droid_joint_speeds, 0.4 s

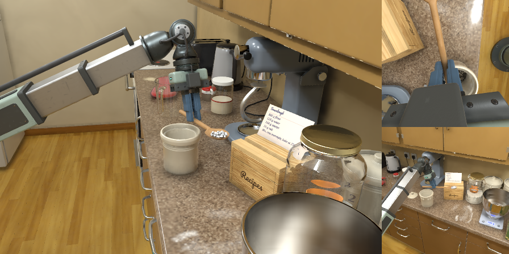R joints 2 114 140 140 -19 -107 72, 783 -90 196, 9 -32 -94, -98 -18 -3, 10. Camera 608 -926 552, 18 89 -41, 98 -19 1

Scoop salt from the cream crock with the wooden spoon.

[0.27, 0.01, 0.049, 0.049, 0.04, 0.04, -0.18, 1.00]
